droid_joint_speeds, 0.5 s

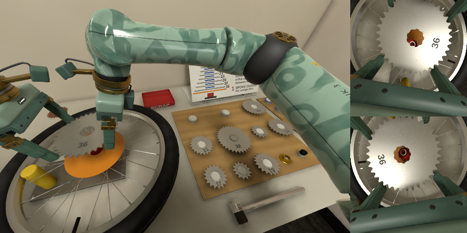R joints 116 9 -86 91 132 -93 22, 473 86 185, 0 31 -95, 100 0 -1, 108. L joints 137 56 -110 114 145 -90 -10, 473 207 185, 1 -29 -96, -100 0 -1, 108. Torso joints 210. Base. Head -14 43. Camera 205 -20 442, 71 -18 -68, -25 -97 0

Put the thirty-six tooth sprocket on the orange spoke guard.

[-0.11, -0.04, -0.05, 0.01, -0.16, 0.09, -0.01, 0.04, -0.12, 0.07, -0.04, 0.06, -0.17, 0.11, -0.07, 0.03, 0.000, 0.000, 0.000, 0.000, 0.00, 0.00]
